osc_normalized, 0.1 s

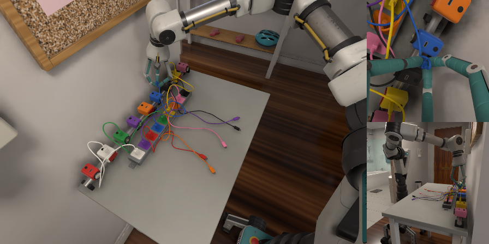R 705 -309 121, 21 0 -98, 98 -1 21, 1, tips 0 -14 196, 4 0 200, -2 0 199. Base. Camera 277 201 681, 32 -53 -79, -88 -47 -4

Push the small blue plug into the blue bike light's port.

[0.001, 0.013, -0.008, 0.020, -0.006, -0.002, 0.40, 0.000, 0.000, 0.000, 0.000, 0.000, 0.000, 0.000, 0.000, 0.000, 0.000, 0.000, 0.000]
